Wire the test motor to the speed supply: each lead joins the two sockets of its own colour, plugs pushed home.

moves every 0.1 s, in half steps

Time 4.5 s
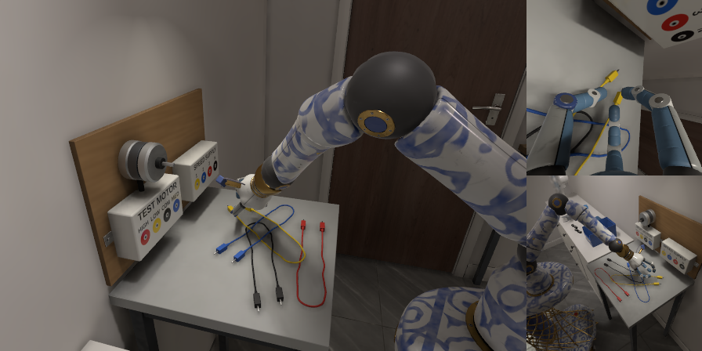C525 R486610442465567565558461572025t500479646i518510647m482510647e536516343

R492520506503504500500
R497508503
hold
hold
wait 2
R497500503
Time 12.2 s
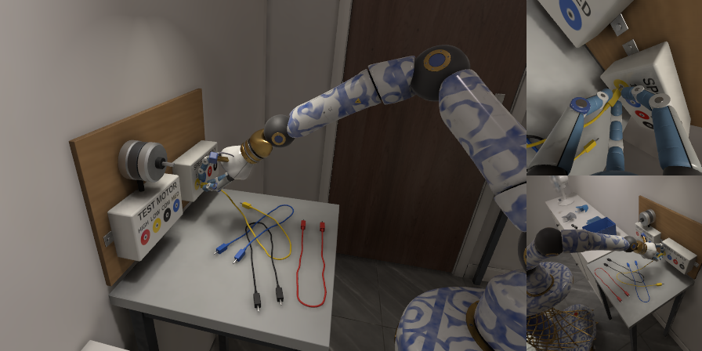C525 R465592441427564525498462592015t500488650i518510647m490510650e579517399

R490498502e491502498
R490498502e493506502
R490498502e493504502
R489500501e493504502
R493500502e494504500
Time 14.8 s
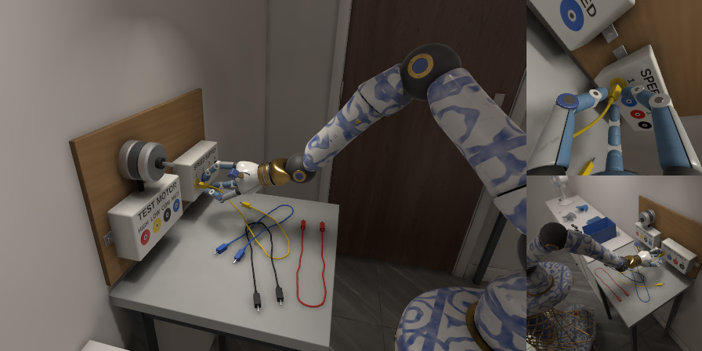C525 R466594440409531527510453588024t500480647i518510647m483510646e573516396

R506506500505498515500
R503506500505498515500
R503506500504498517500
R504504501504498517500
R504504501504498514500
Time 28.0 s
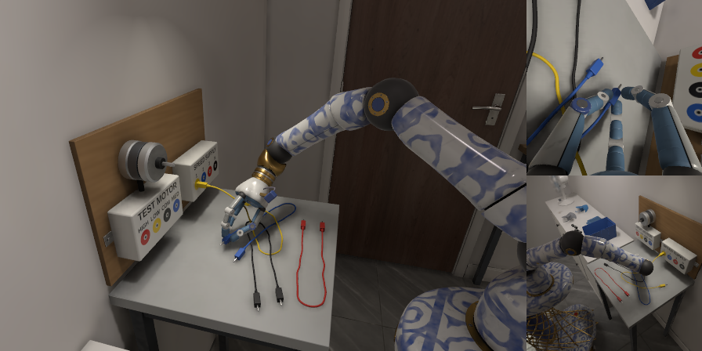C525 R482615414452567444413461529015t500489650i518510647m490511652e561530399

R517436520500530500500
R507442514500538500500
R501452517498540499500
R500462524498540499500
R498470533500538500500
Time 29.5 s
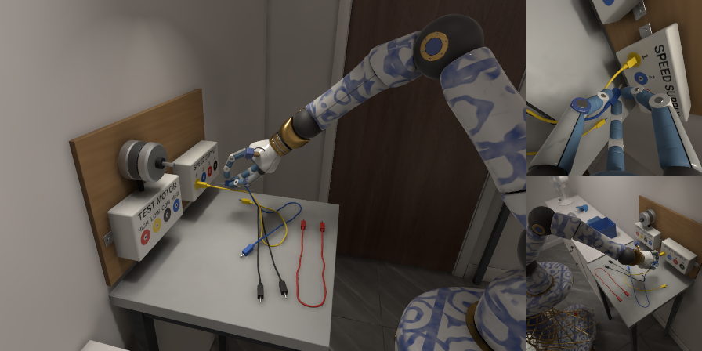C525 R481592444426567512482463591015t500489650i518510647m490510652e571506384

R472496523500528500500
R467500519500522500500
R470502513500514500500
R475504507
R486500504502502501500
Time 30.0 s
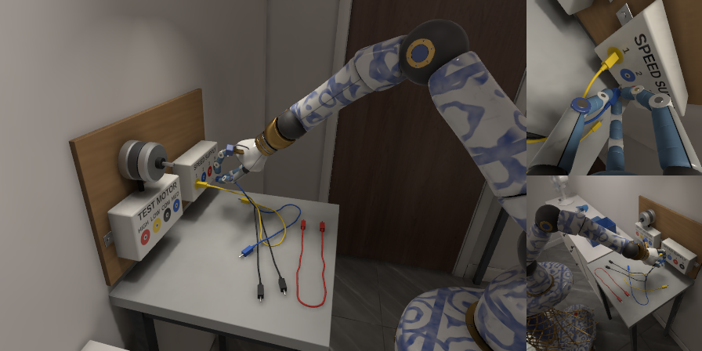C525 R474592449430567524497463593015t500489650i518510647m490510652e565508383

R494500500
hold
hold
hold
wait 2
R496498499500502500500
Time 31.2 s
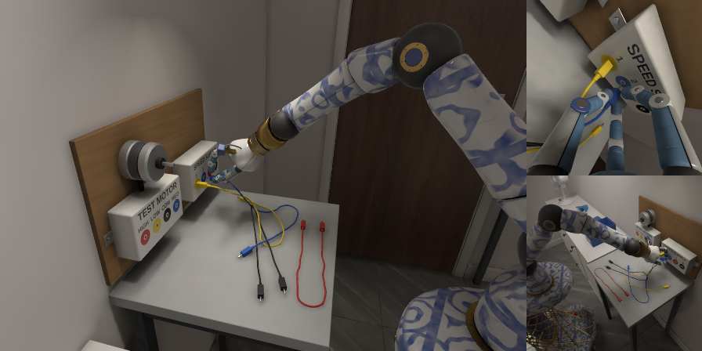C525 R470591449430566527500463593015t500489650i518510647m490510652e563509381

R492502503
R495502503502500501500
R493502505
R495504506
R493502505
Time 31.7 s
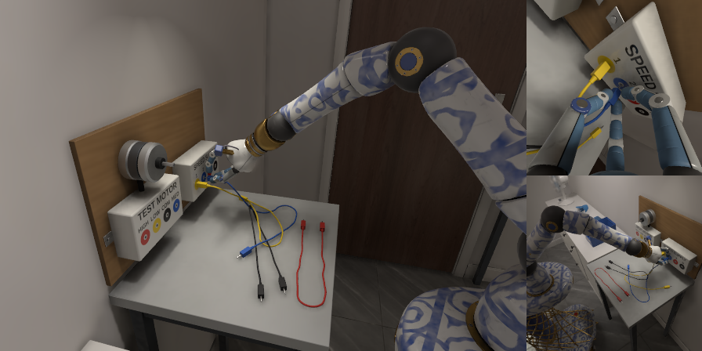C525 R468592450430566527500462593015t500489650i518510647m490510652e561510382

R493500502
R492498501
R490500502
R490500502
R493500502
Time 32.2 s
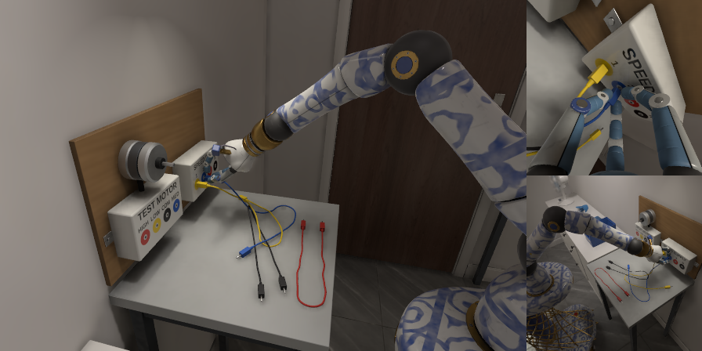C525 R467592450430566527501462593015t500488651i518510647m490510652e560511382

R494498500
hold
hold
hold
R499500502t500504498m506493497
R500502500t500501500m501500500
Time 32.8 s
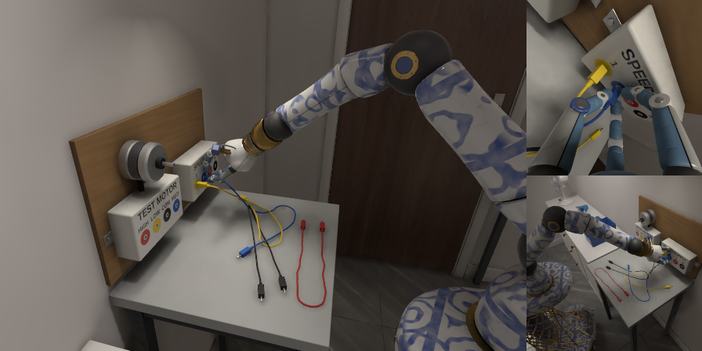C525 R467592450430566527501462593015t500488651i518510647m489510652e560511382

R503504500502498507500t500499500i501501500m499500500
R504504498505498512500t500499500i502501500m499501500e538500533
R508506499507496519500t500498499i503502500m498500499e556508551
R511508494507494525500t500497499i503502500m497501499
R512510495509492529500t500491498i507504500m492502497e540516540
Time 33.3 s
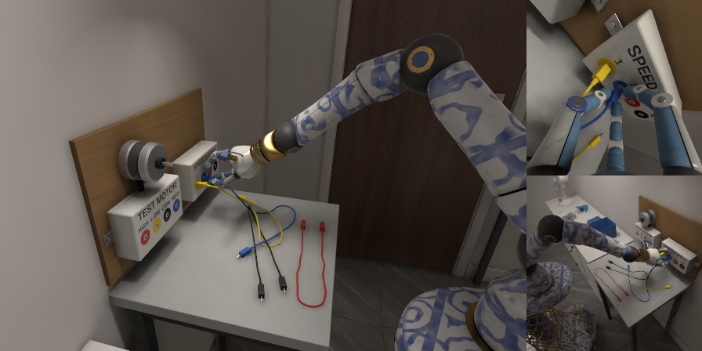C525 R468593450420553528504458591022t500484650i521512647m487512651e570513391

R513510498511492533500t500493498i507504500m491501495e512518523
R510510501513494537500t500496498i505503500m495499496e497524521
R510512504514494539500t500500498i501500500m500498498e498536530
R510512504513494537500t500501498i498499500e506546539
R509512502510494535500i496498500e511552542
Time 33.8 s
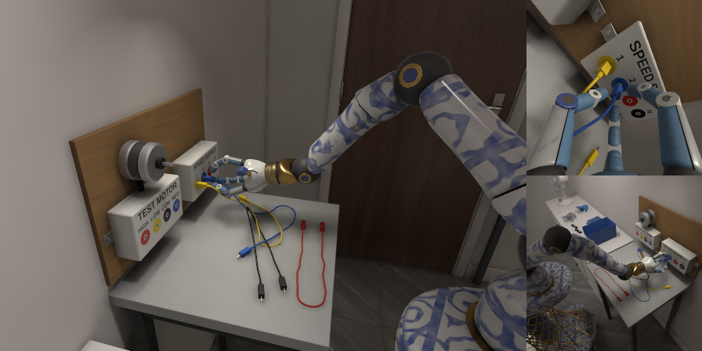C525 R470595450407525528513452587031t500480647i526515647m482511647e572520398

R506508500508494528500i496498500
R504508498507494519500i496498500m501499500
R501504498504496511500i496497500
Ri496497500
R500500500500500503500i496497500
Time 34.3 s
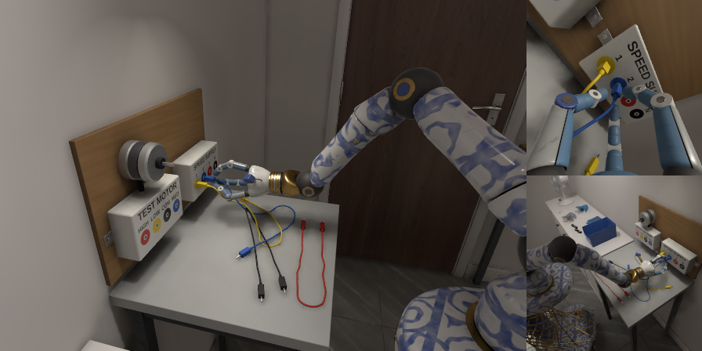C525 R471596450404509525517450585025t500481646i520511647m483510647e573527403

Ri497498500
hold
Rt500500501
Rt500499501i499500500m501500500
R498500499t500504501i495498500m505497500
R498498499t500505500
R497498500t500506500i495497500m505497500
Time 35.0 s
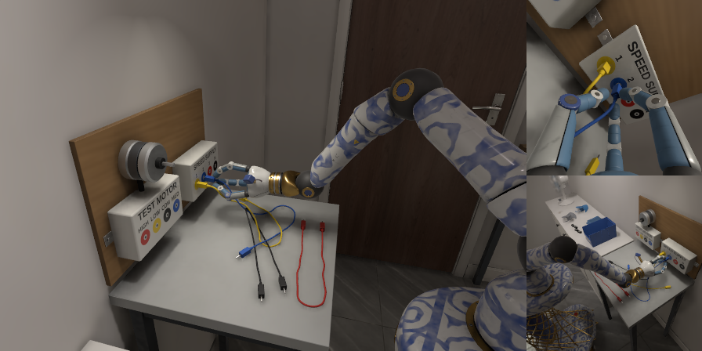C525 R471596449404508525518450585016t500484647i514508647m487508647e573527404

Rt500506500i495497500m505497500
Rt500505500i495497500m505497500
Rt500506500i495497500m505497500
R500496500t500506499i499499499m506497499
R496494502t500502499i496498498m504498498
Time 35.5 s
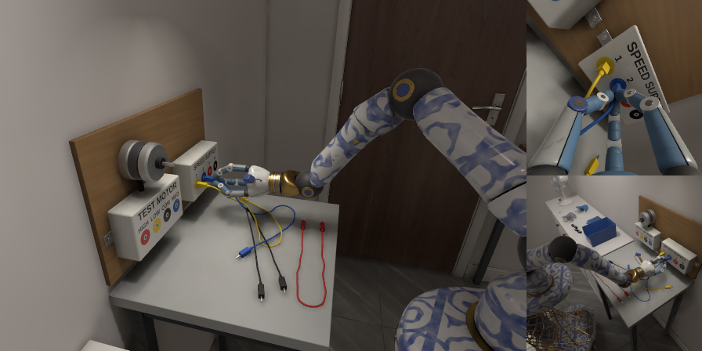C525 R471595450404509525518450585004t500491648i509505648m491505648e573527403

R492494503t500508495i488493493m512493493
R483496504t500514492i481489489m518489488
R478498504t500517491i479488486m522488485
R475500505
R473500503
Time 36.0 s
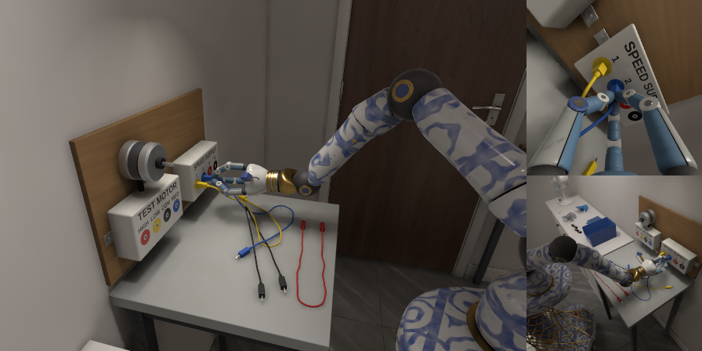C525 R469595451404509526518450585001t500492647i508504647m492504647e572528403

R466500505
R461500506500498500500
R455500509
R452500509
hold
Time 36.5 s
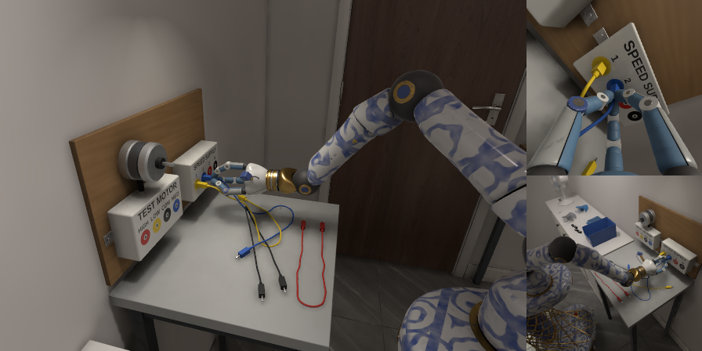C525 R469595451404509526518451585001t500491647i508503647m492503646e571529403

R459500504
R472500502
R482500500
R491500498
R497500495
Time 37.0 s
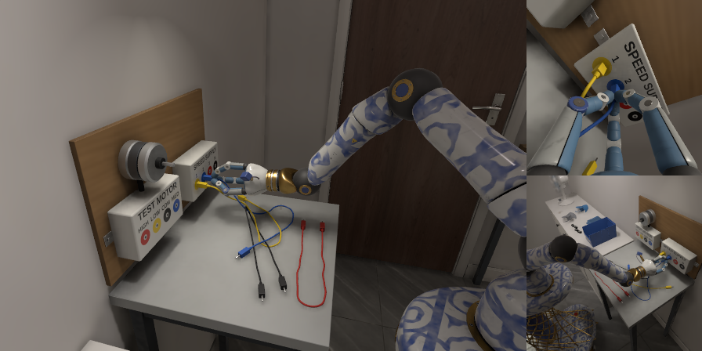C525 R469595451404509525518451585001t500492647i508504647m492504647e571527403

R500500494
hold
R500498497
hold
hold
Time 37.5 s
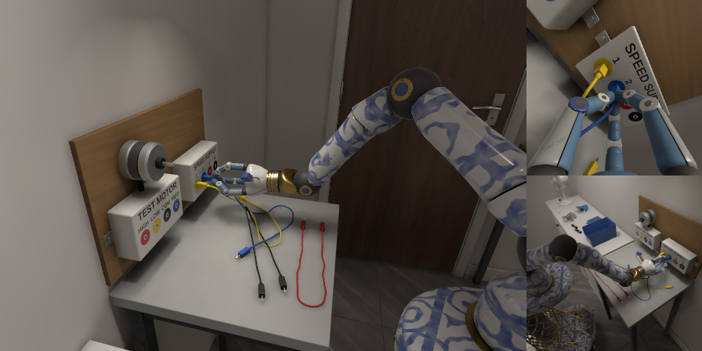C525 R469595450404509525518450585001t500493647i508505647m492505648e572527403

Rt500515491m521488485
R501500498t500507494i488492491m513492490
Rt500495498i501500497m500500496
Rt500488500i509505499m491505499
Rt500488501i511506500m490506500
Rt500489501m490506501
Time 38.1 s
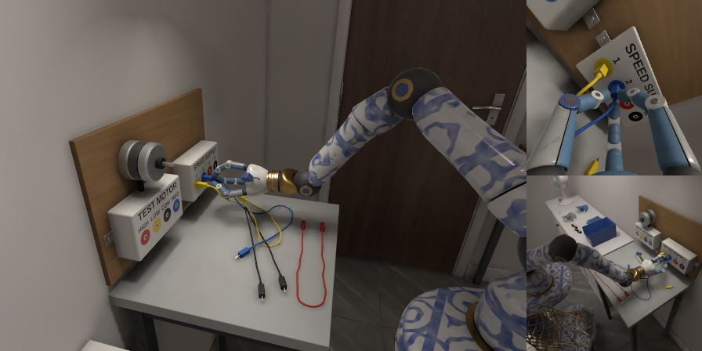C525 R470595450404509525518450585017t500483646i514508646m486508646e572527403

Rt500493501i504502501m496503501
Rt500495501
hold
Rt500499500
R503498500
R515496498t500501500
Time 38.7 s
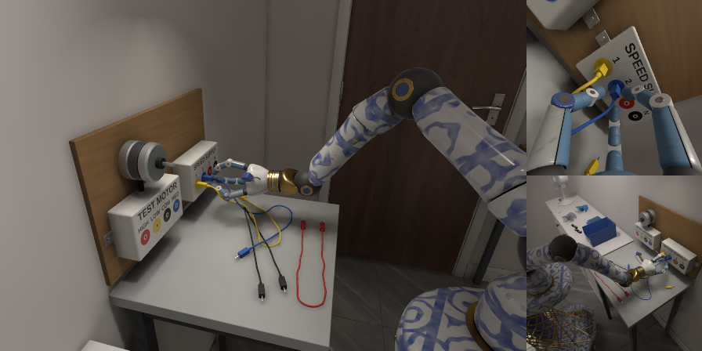C525 R470595450404509525517450585028t500476647i518510647m482511647e572527403

R531494492500496497500t500501500
R550488488500490494500t500502500
R559482487499484492500t500502500
R555474489498476487500t500502500
R546472490497470482500
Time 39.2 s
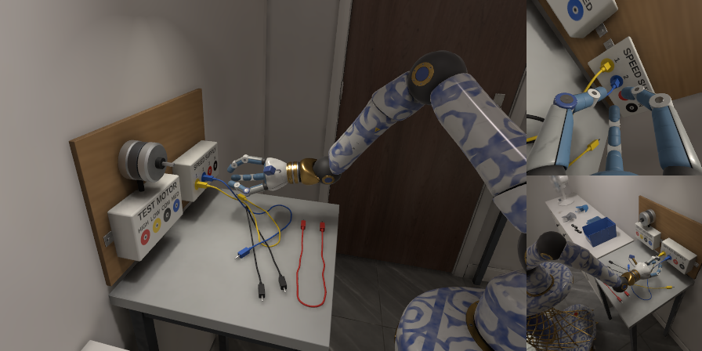C525 R483591446402517512502451587026t500479647i518510647m482511647e579520401

R541474483499466480500
R536480473501466480500
R532488467501466480500
R527494463503466479500
R527500460504464480500
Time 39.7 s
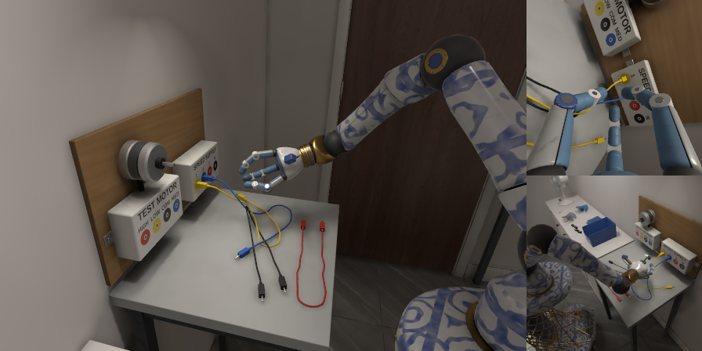C525 R492588438408535484468452582026t500479647i518510647m482511647e582513397

R525502459506464481500
R524506457506466481500
R524506457506466481500
R524506457509466481500
R524510457510466482500
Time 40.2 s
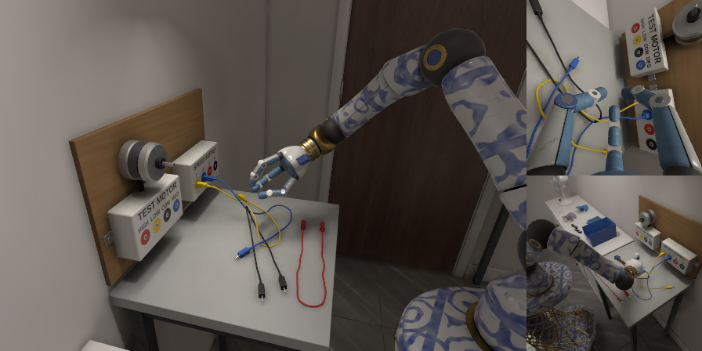C525 R499590426423551462438455564026t500479647i518510647m482511647e580510394

R520516456510466482500
R516520461510466482500
R510524467510470485500
R505530473511474488500
R500534479509478489500
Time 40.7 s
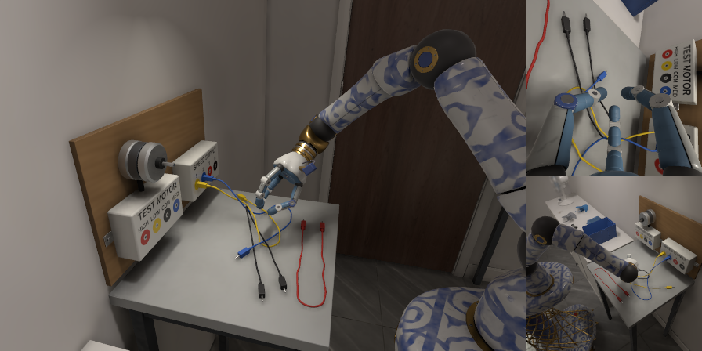C525 R503597417442564449418460541026t500479647i518510647m482511647e575511392

R496534483507482492500
R495528488504490495500
R497522492
hold
R498504499
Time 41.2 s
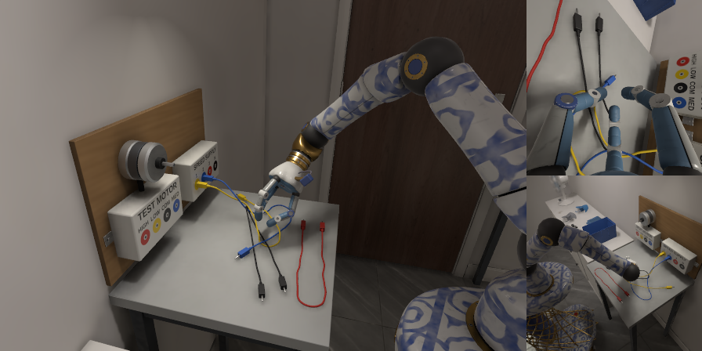C525 R502603415448567447415461535026t500479647i518510647m482511647e572514393

hold
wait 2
R494500495
R485502487
R476510476
R471516469500502500500
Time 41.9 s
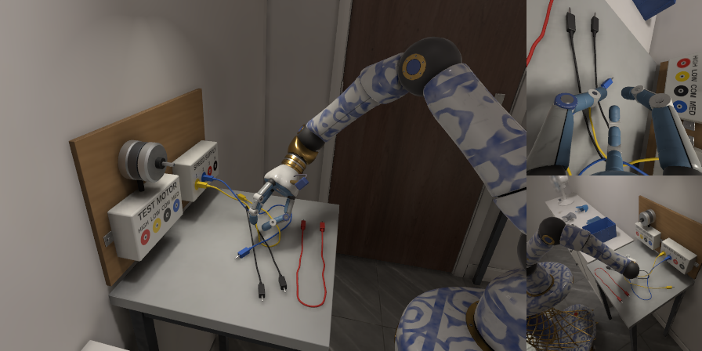C525 R498605411447567447415461535026t500479647i518510647m482511647e570514393

R474528472
R480536480500502500500
R489538491500502500500
R497534497
R503526500
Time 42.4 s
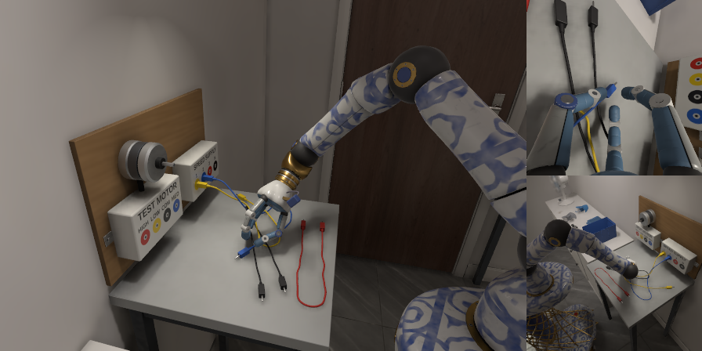C525 R494613408447567448416461537026t500479647i518510647m482511647e567517394

R502516501
hold
R500502500
hold
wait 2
R498500496
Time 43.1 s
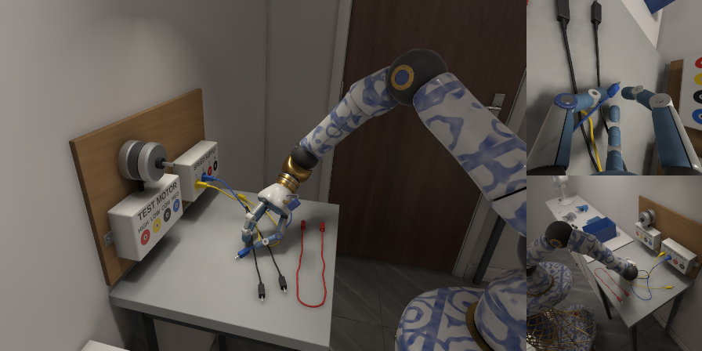C525 R495615408447567448416461537026t500479647i518510647m482511647e567519395

R492504491
R485510487500498500500
R480516483
R483518486
R491518492
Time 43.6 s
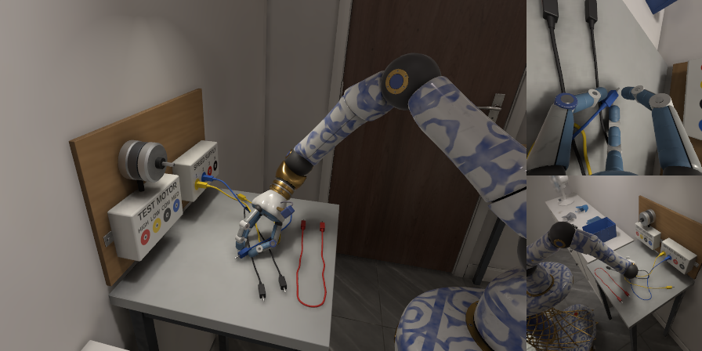C525 R491618404447567448415461536025t500480646i518510647m482511647e565520394

R497514497
R497508500
R497504500503500500500t500497502
Rt500496502m500499500
R499504502t500496502
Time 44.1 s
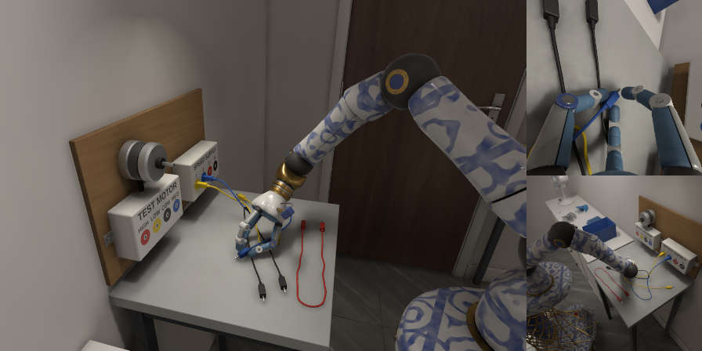C525 R491618404447567448415461536024t500482646i518510647m482510647e564520394

Rt500495502
hold
Rt500495502
Rt500494502
hold
R497508500t500494503
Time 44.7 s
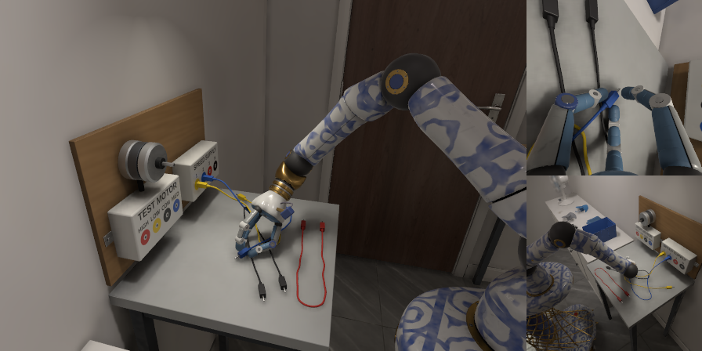C525 R491618404447567448415461536024t500481646i518510647m482510647e564520394

Rt500494503
R500506500
Rt500493503
hold
R497506500t500492503
hold
Rt500492502
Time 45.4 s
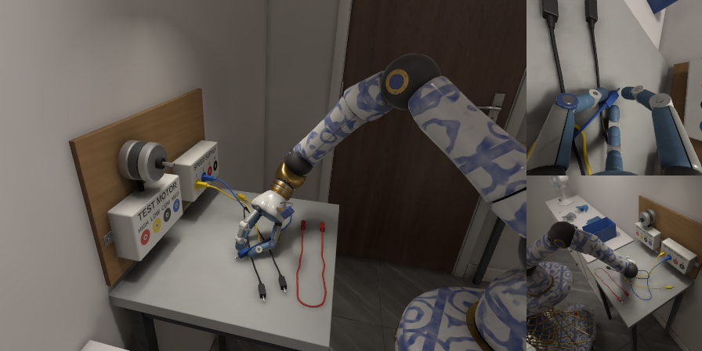C525 R491618404447567448415461536025t500480646i518510647m482510647e564520394

Rt500492502
hold
R500508500t500492503
R500510500
Rt500491503
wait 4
Rt500490504
R500510500
Rt500489504
hold
Rt500511500m511494500
hold
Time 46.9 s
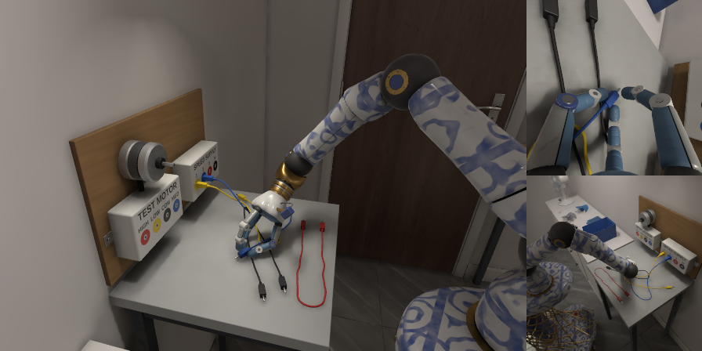C525 R491618404448567448415461536022t500482647i518510647m484509647e564521394

hold
Rt500508500m512492497
Rt500510499m515487494
Rt500512498m514486493
Rt500512495
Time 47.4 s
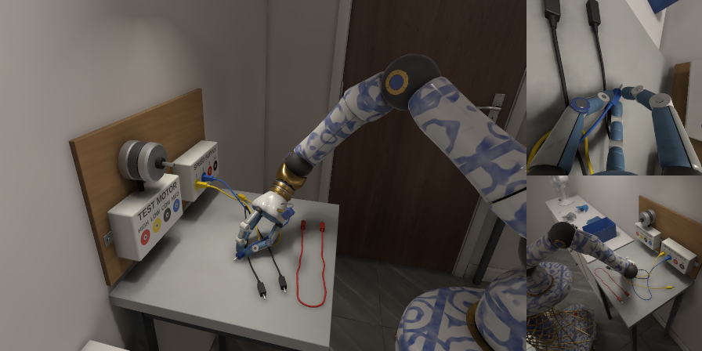C525 R491619404447567448415461536015t500491649i518510647m489512651e564521395

Rt500512493
Rt500511490
hold
hold
hold
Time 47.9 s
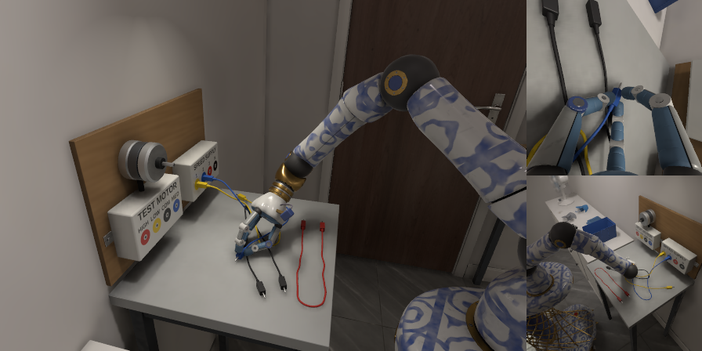C525 R491619404447567448415461536014t500493645i518510647m490513651e564521395

hold
R509496511501502498500
R521486521501506498500
R534470535503514497500
R541456541505520494500
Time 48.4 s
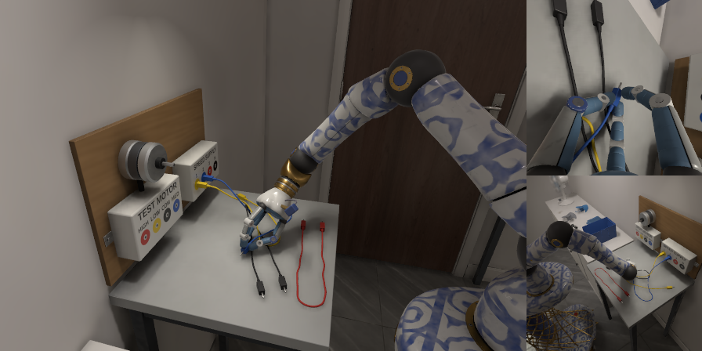C525 R494618407446568450416461538014t500493645i518510647m490513651e567518394

R530448529505528491500
R514446515505534491500
R496454502505536491500
R485466495505538491500
R478474492504538493500
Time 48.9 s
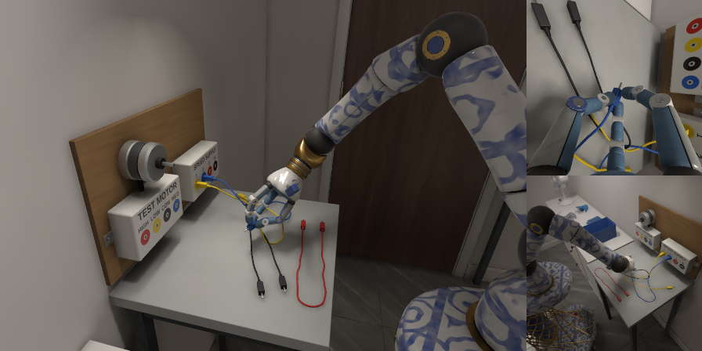C525 R498605413440574470427465559014t500493645i518510647m490513651e573504383

R477478490502538491500
R475480492502538491500
R473482492502538491500
R471484491501538493500
R472484489501538493500
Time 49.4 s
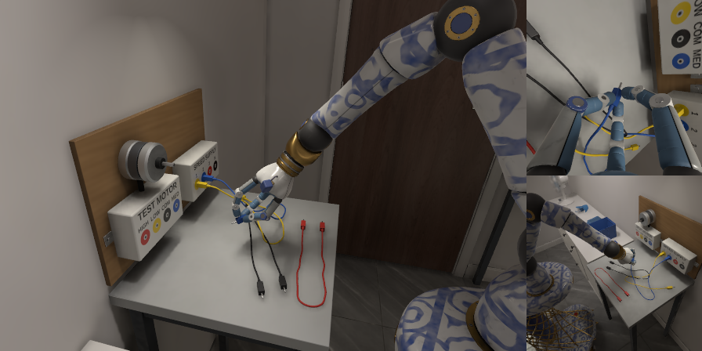C525 R491600411439579492449468580014t500493645i518510647m490513651e571497371

R471484491500538494500
R469484489501538496500
R468482491501540498500
R467482490500540500500
R464482490500538506500
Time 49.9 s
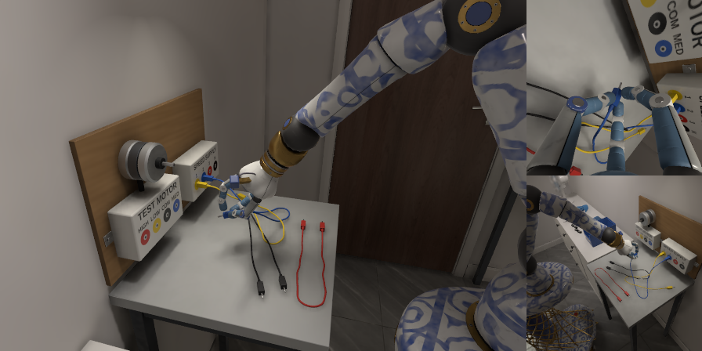C525 R482596409443581515482470594014t500493645i518510647m490513651e567494360

R457482492504534511500
R451486495507526517500
R444492497510516519500
R448500502508508518500
R452500506507502517500
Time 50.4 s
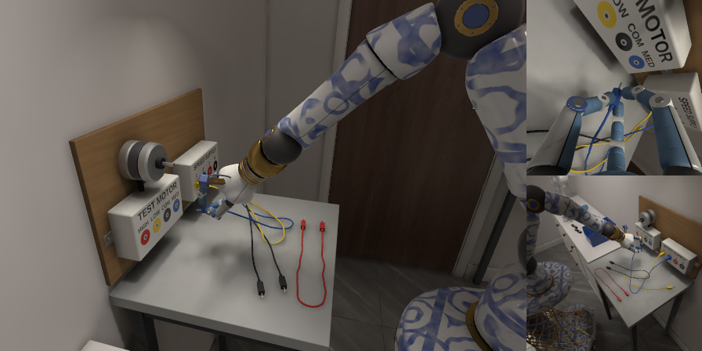C525 R469593408437572530505465593014t500493645i518510647m490513651e564496362

R461496508504500514500
R472496508502498510500e508520549
R485498502502498504500e503512527
hold
hold
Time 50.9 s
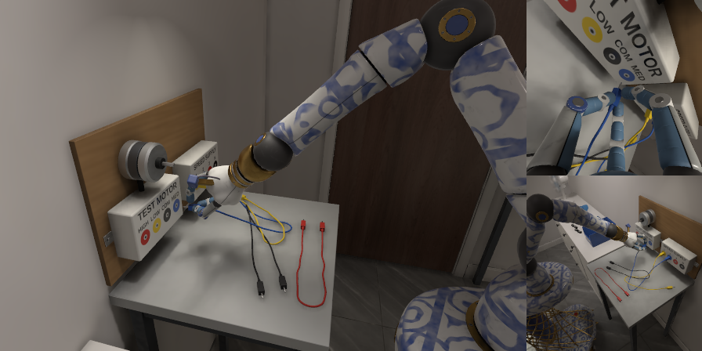C525 R463593410433567532507463593014t500493645i518510647m490513651e566500372

hold
hold
R497500500500504500500
R496500499502510501500
R491500498500514503500
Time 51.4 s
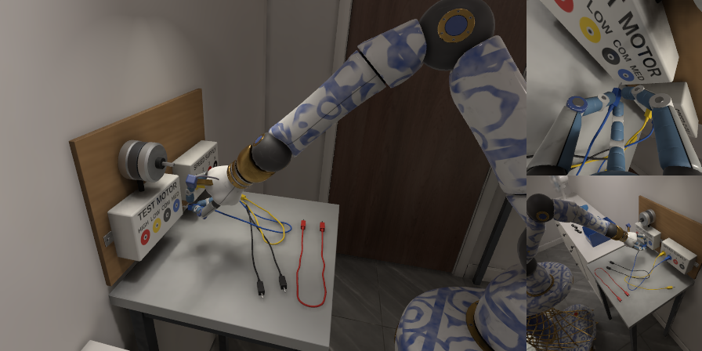C525 R462593410433566534510462592014t500493645i518510647m490513651e565500372

R490500496500514503500
R489500498502512501500
R489500498502510501500
R489498501
R489498504
